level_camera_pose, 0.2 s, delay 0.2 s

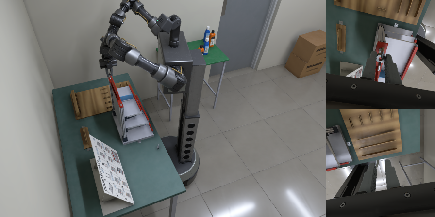R -337 1175 1724, -3 100 -1, -38 0 93, 18. L -339 1147 1442, -1 100 0, 93 1 36, 17. Base. Camera 2428, 2 72 70, 100 -3 0
R416794681497600499462500593018 L415787611499600500593501536017 B500500500

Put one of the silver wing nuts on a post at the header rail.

L415787611499600500593501537000
